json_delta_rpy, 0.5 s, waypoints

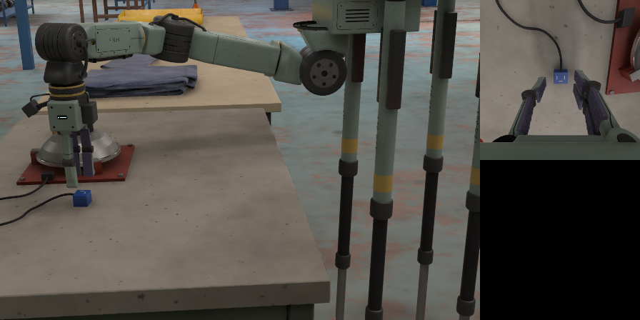R 769 321 65, 0 0 -100, -18 -98 0, 50. Base. Camera 584 1474 484, -10 -94 -33, -99 11 -2

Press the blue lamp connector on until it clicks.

{"arm": {"position": {"x": -3.1, "y": 0.1, "z": -13.5}, "rotation": {"roll": 0.1, "pitch": 0.0, "yaw": 0.4}}, "base": {"forward": -0.2, "left": 0.2, "turn_left": 0.0}}
